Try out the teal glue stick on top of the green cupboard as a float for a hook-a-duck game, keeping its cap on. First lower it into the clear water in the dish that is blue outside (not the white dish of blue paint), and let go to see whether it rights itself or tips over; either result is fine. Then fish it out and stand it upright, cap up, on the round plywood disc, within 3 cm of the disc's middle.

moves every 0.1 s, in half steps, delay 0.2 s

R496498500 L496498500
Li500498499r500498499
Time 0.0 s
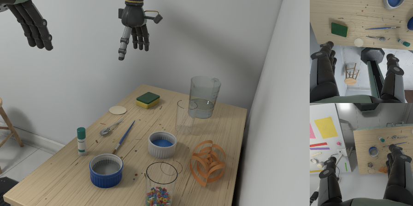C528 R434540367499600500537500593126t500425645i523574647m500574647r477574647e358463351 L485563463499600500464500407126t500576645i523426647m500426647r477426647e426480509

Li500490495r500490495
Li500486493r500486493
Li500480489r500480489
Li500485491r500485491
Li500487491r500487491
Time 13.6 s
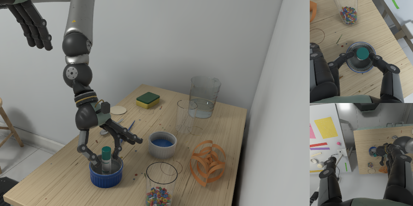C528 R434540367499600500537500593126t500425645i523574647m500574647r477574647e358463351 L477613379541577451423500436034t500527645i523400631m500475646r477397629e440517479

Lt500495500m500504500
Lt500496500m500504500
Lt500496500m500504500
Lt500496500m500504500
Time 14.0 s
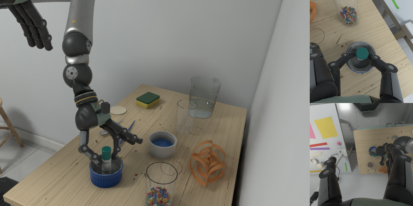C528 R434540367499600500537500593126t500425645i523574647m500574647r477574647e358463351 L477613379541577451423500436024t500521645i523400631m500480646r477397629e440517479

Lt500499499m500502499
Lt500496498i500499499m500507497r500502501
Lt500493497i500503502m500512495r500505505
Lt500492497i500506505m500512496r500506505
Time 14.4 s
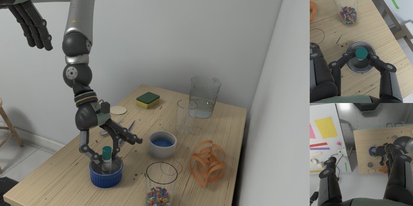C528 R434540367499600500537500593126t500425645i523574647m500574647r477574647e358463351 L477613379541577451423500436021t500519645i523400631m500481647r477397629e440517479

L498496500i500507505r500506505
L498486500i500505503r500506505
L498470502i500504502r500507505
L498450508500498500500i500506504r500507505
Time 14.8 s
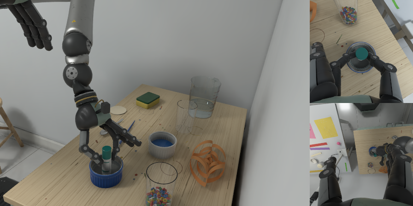C528 R434540367499600500537500593126t500425645i523574647m500574647r477574647e358463351 L477613379541577451423500436019t500519644i523407637m500482646r477403634e440517479

L497434516500496500500i500507504
L493440544500490500500i500507504r500505503
L492454576500482500500
L493474598500478500500i500504502e498474566
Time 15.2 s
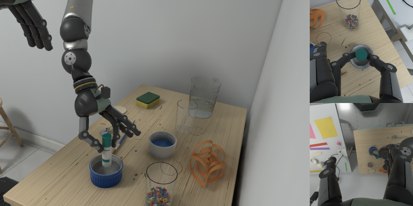C528 R434540367499600500537500593126t500425645i523574647m500574647r477574647e358463351 L476602382542577452425500434019t500519644i523415642m500482646r477411640e440511482

L493490606500476500500i500504502r500503502e496480566
L493500606500476500500e494486564
L491500606500476500500e494496564
L491498604502476498500i500502500r500500499e492496564
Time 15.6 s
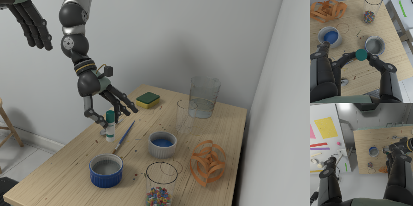C528 R434540367499600500537500593126t500425645i523574647m500574647r477574647e358463351 L475597403549577459437499423019t500519644i523420644m500482646r477415642e439504497

L491498604500476498500e488496562
L491500606500474500500i500501500r500500499e486500564
L491500606500474500500r500504502e486520576
L491500604502476500500r500506503e484526575
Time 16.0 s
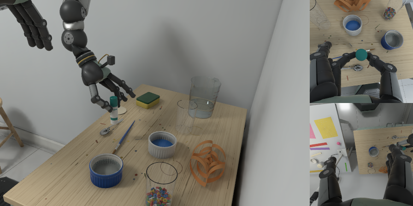C528 R434540367499600500537500593126t500425645i523574647m500574647r477574647e358463351 L474597426557576468452500412019t500519644i523422645m500482646r477416642e437503512

L491504606502478500500
L489514602502482500500e475540581
L487524596500486500500e467552589
L487532586500492500500e461552585
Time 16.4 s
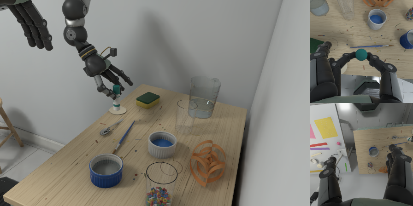C528 R434540367499600500537500593126t500425645i523574647m500574647r477574647e358463351 L472598449561576479467500406019t500519644i523422645m500482646r477421645e432507529

L488530566e462552571
L490526548502498500500e468542551
L493516530
L496506514
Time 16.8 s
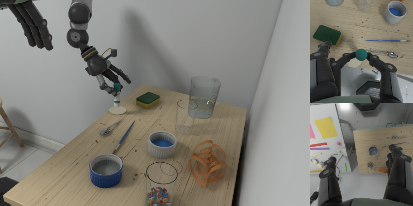C528 R434540368499600500537500593126t500425645i523574647m500574647r477574647e358463351 L470605467562576482472500404019t500519644i523422645m500482646r477422645e424518548

hold
hold
hold
hold
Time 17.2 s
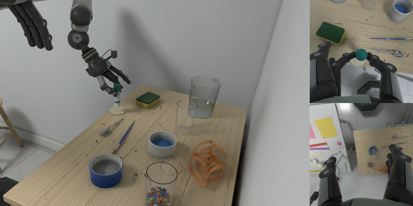C528 R434540367499600500537500593126t500425645i523574647m500574647r477574647e358463351 L470607470562577482472500404019t500519644i523422645m500482646r477422645e420521552

hold
L498498496
hold
hold
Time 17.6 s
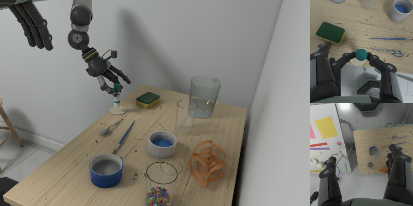C528 R434540368499600500537500593126t500425645i523574647m500574647r477574647e358463351 L470607470562577482472500404019t500519644i523422645m500482646r477422645e420521552

hold
L498504506502500504500
L500510512502502508500
L500518512502502508500
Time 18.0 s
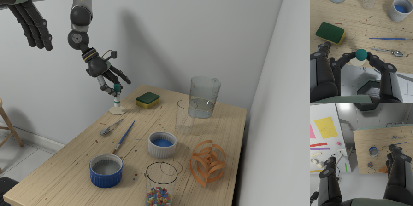C528 R434540367499600500537500593126t500425645i523574647m500574647r477574647e358463352 L470607469562577482472500404019t500519644i523422645m500482646r477422645e421521552

L500522510502500506500
L500522506502500504500
L498514500t500494498m500508497
L496508498t500498499m500503499
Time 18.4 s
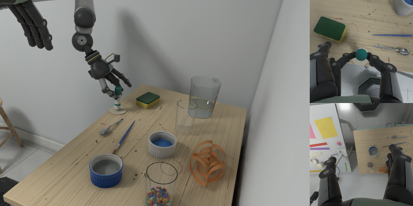C528 R434540368499600500537500593126t500425645i523574647m500574647r477574647e358463351 L470611472557580484472500404019t500519644i523422645m500482646r477422645e420522553

Lt500501500m500499500
hold
Lt500501500m500499500
Lt500501500m500499500
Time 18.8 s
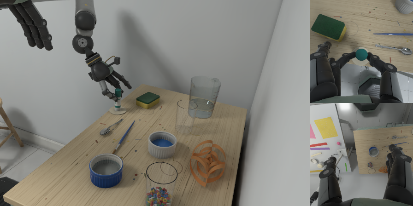C528 R434540367499600500537500593126t500425645i523574647m500574647r477574647e358463351 L470613472557580484472501404021t500520644i523422645m500481646r477422645e420523553

Lt500503500m500497500
Lt500507500i500492496m500495500r500492496
L498498498i500486493r500485491
Lt500503500i500486492m500498500r500484490
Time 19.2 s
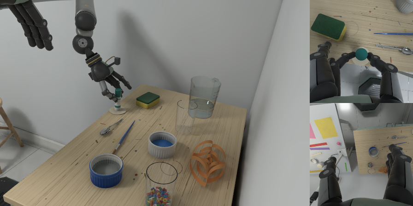C528 R434540368499600500537500593126t500425645i523574647m500574647r477574647e358463352 L470613472557581484472500404025t500522644i523422645m500479646r477422645e420523553

Lt500504501i500487491m500496501r500485490
Li500488491r500489492
hold
Lt500502500i500494495r500496496
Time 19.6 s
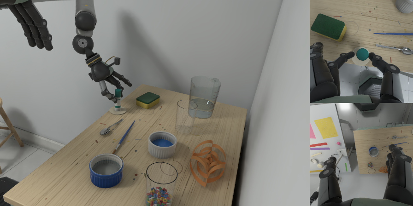C528 R434540367499600500537500593126t500425645i523574647m500574647r477574647e358463351 L470613472557581484472500404035t500527645i523406636m500474646r477404634e420523553

hold
L496494500t500502500m500498500
L492484502t500503500m500497500
L486472502t500501500m500498500r500499500
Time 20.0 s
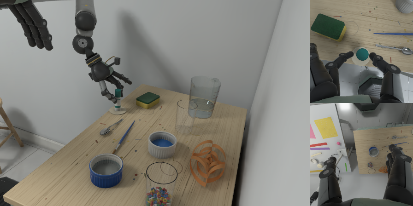C528 R434540367499600500537500593126t500425645i523574647m500574647r477574647e358463351 L470613472557581484472500404039t500529645i523398630m500473647r477399630e420523553

L480456505t500504500m500496500r500500501
L476440507t500502500m500498500r500500501
L470428507t500504500m500496500
L468424507t500502500m500499500e488466506
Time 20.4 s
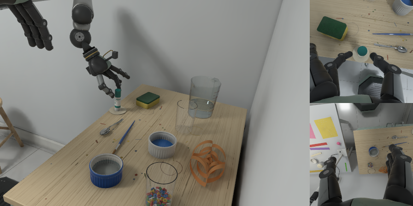C528 R434540367499600500537500593126t500425645i523574647m500574647r477574647e358463351 L467606473557580483472500404045t500532645i523398629m500469647r477397629e419522555

L470430507t500504500m500497500r500499499
L476444505t500502500m500499500
L482460505t500503500m500498500r500498498
L490474502m500498500
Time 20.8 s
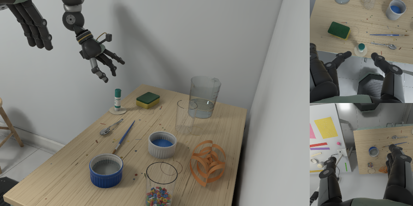C528 R434540367499600500537500593126t500425645i523574647m500574647r477574647e358463351 L461591475557580483471500404050t500535645i523398629m500467647r477399631e415516557

L494488500t500501500
hold
hold
hold
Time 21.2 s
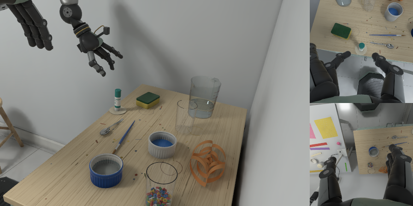C528 R434540368499600500537500593126t500425645i523574647m500574647r477574647e359463351 L460587475557580483472500404053t500536645i523398629m500465647r477399631e414515558

hold
hold
hold
hold
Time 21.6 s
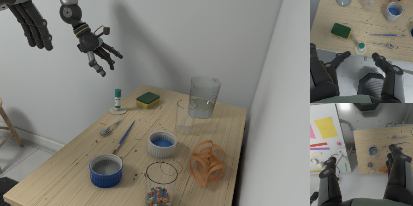C528 R434540367499600500537500593126t500425645i523574647m500574647r477574647e359463351 L460587475557581484472500404054t500536645i523398629m500465647r477399631e414514558

hold
hold
hold
hold
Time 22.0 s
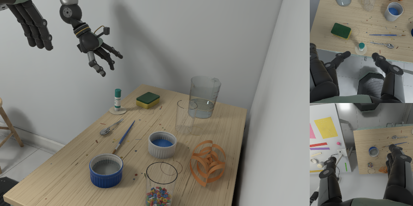C528 R434540367499600500537500593126t500425645i523574647m500574647r477574647e359463351 L460587475557581484472500404054t500536645i523398629m500465647r477399631e414514558

hold
hold
hold
hold
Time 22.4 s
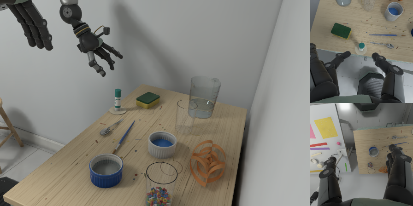C528 R434540367499600500537500593126t500425645i523574647m500574647r477574647e358463351 L460587475557581484472500404054t500536645i523398629m500465647r477399631e414514558

done
